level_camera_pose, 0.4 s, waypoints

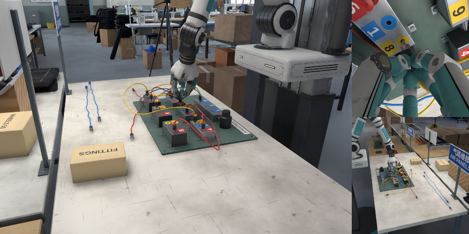R 20 344 1051, -14 95 28, -42 -31 85, 6, tips 0 -11 147, 12 -4 148, 7 9 147, -7 9 147, -12 -4 148. Base. Camera 437, 0 39 92, 100 0 0
R505586513486595528458469585006t500500500i500500500m500500500r500500500l500500500 B500500500

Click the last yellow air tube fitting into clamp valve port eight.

R505588514486595528458469585000t500500499i498501499m490498496r510496495l502501499
